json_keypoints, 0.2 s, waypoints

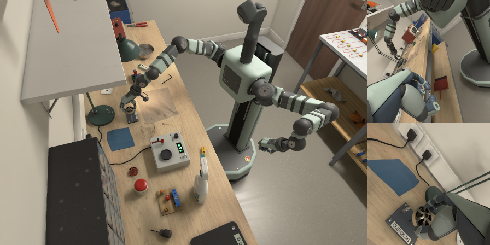R 695 -193 72, 0 0 -100, 97 -24 0, 42, tips 13 11 104, 20 66 105, 5 65 105, -8 36 47. L 249 430 115, -1 0 -100, -34 94 0, 6, tips 14 -26 90, 15 -53 92, 5 -36 63, -9 -34 56. Base. Camera 929 739 1115, -34 -52 -79, -85 53 2
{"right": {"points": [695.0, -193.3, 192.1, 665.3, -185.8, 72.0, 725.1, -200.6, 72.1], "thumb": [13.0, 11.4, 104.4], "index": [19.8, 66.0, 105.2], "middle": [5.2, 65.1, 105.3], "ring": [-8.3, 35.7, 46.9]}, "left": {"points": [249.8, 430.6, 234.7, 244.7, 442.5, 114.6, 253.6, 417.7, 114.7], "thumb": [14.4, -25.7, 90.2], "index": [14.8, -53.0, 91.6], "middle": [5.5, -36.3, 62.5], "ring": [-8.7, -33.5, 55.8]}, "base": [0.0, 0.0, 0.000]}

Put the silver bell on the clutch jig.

{"right": {"points": [695.0, -192.7, 189.3, 672.5, -187.0, 69.2, 717.8, -198.2, 69.3], "thumb": [13.9, 29.9, 101.2], "index": [18.9, 56.7, 104.1], "middle": [5.1, 56.4, 102.4]}, "left": {"points": [249.8, 430.7, 234.6, 244.9, 442.3, 114.5, 253.6, 418.0, 114.6], "thumb": [14.0, -25.7, 90.4], "index": [14.4, -52.7, 91.6], "middle": [5.5, -36.3, 62.0], "ring": [-8.8, -33.5, 55.9]}, "base": [-0.1, -0.1, 0.000]}
